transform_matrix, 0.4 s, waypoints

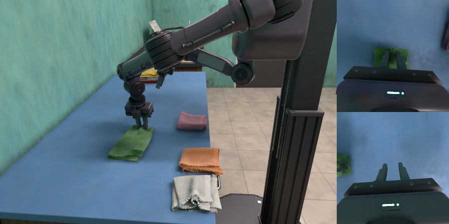R 458 -303 895, 37 -5 -93, -13 -99 0, 32. L 501 -62 780, -3 -24 -97, -99 14 0, 19. Base. Camera 250 903 1285, 13 -90 -41, -99 -12 -4
right matrix: 0.922 -0.126 0.367 0.458 -0.117 -0.992 -0.046 -0.303 0.370 -0.001 -0.929 0.895; gripper: 0.032
left matrix: -0.138 -0.990 -0.034 0.501 -0.961 0.142 -0.237 -0.062 0.240 0.000 -0.971 0.780; gripper: 0.019
base: 0.000 0.000 0.000

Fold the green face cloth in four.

right matrix: 0.922 -0.126 0.367 0.458 -0.117 -0.992 -0.046 -0.303 0.369 0.000 -0.929 0.894
left matrix: -0.138 -0.990 -0.032 0.500 -0.961 0.142 -0.239 -0.061 0.241 -0.002 -0.971 0.777; gripper: 0.009
